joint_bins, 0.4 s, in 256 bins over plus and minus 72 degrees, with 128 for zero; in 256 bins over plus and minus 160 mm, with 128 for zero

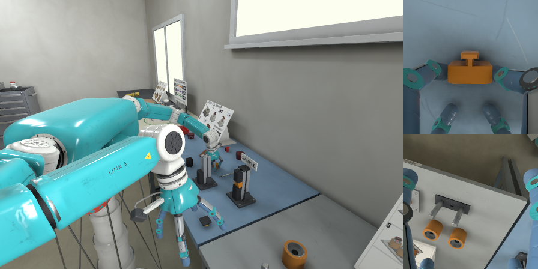R joints 75 83 -58 123 91 -88 -32, 420 -326 1088, 24 -3 -97, 1 100 -3, 126, tips 0 -73 123, 72 0 123, 0 72 123, -72 0 123. L joints 45 62 -59 95 -119 79 57, 464 393 821, 9 17 -98, 97 23 13, 47, tips 0 32 123, 34 0 123, 0 -28 122, -28 0 122. Torso joints 480. Base. Camera 470 -660 1450, -7 93 -37, 100 7 0

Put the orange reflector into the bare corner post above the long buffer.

128 128 128 128 128 128 128 255 128 128 128 128 128 128 128 128 128 128 128 128 128 128 128 128 128 128 128 26 128 121 124 118 128 124 128 136 125 137 128 125 128 128 128 128
